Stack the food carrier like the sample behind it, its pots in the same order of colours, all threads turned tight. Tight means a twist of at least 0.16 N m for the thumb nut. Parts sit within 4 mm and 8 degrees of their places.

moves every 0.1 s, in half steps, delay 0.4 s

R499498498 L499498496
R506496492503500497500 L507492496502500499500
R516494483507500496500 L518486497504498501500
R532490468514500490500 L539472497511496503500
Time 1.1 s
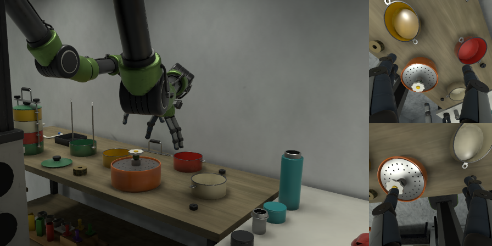C512 R482582570500600507576505435126t500425646i512574647m488574647e476528470 L460576625501600501599499516126t500575645i512426647m488426647e402515544

R551484452523500485500 L561458495516494504500
R568480439529502479500 L583444493520492505500
R580476429535502476500 L595434492524492506500
R588474423536502473500 L604430493527492507500
R593472417536502473500 L607428495529492506500
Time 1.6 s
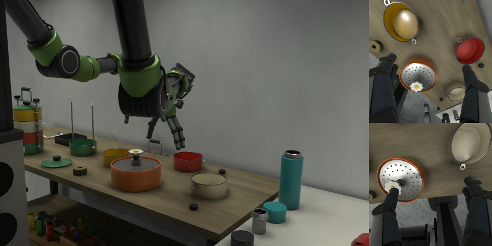C512 R484582568502599510576505435126t500425646i512574647m488574647e476530466 L462575625500600503598499517126t500575645i512426647m488426647e403515543

R597472416534502474500 L602432494527492507500
R600472413530502475500 L595436496524492506500
R600470413526502476500 L577448495520492505500
R602470413523502479500 L557460496516494504500
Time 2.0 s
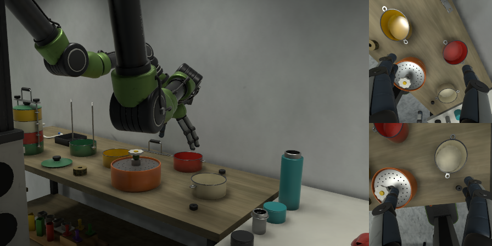C512 R497578558514595528576507436126t500425646i512574647m488574647e474535450 L476565625497599516598500522126t500575645i512426647m488426647e411513541

R601470415519502480500 L534474496
R601470415515502481500
R601470415512502484500
R601470417508502485500
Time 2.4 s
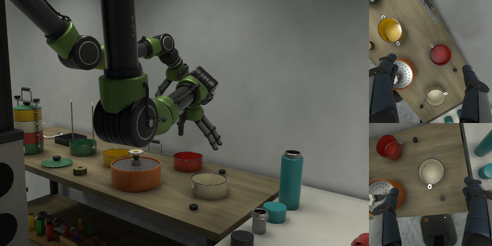C512 R514573545527585544577509436126t500425646i512574647m488574647e470538434 L492555625492595529597500526126t500575645i512426647m488426647e421507540

R603470417505502488500
R603468417501502489500
R600470420498502492500
R593470424494502493500
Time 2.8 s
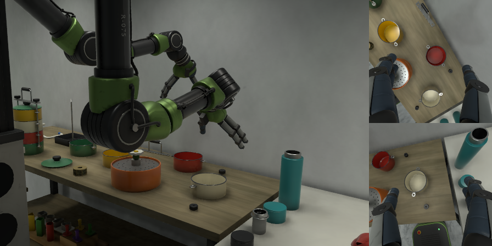C512 R531568531536577553577507437126t500425646i512574647m488574647e465538428 L497551624490594533596500528126t500575645i512426647m488426647e424505540

R578476436
R559480452495502495500
R535488469
R516492483
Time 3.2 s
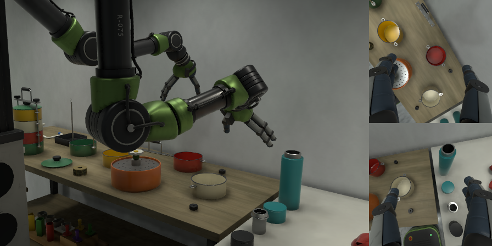C512 R549563518541574554577504436126t500425646i512574647m488574647e467538430 L497552624490594533596500528126t500575645i512426647m488426647e424505540

hold
hold
hold
hold
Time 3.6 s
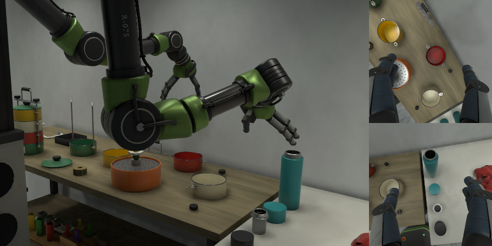C512 R560560509543574552577501436126t500425646i512574647m488574647e473537433 L497552624490594533596500528126t500575645i512426647m488426647e424505540

hold
L496496499
R496498499 L495496497
hold
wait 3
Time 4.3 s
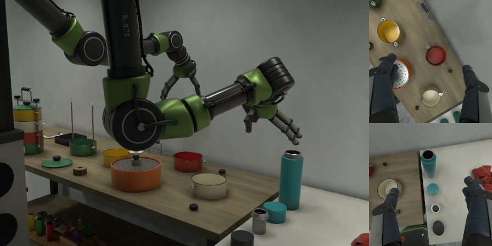C512 R561560508543574551576500436126t500425646i512574647m488574647e473537433 L497552624490594533596500528126t500575645i512426647m488426647e424505540

B503504496
B512514486
B521523476
B524527473
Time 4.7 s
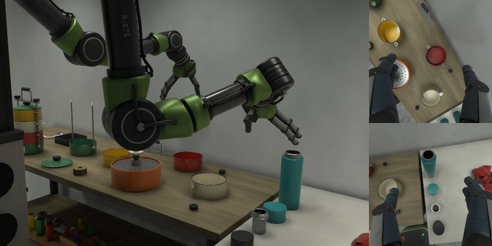C512 R561560508543574551576500436126t500425646i512574647m488574647e473537433 L497551624490594533596500528126t500575645i512426647m488426647e424505540

B518521480
hold
hold
hold
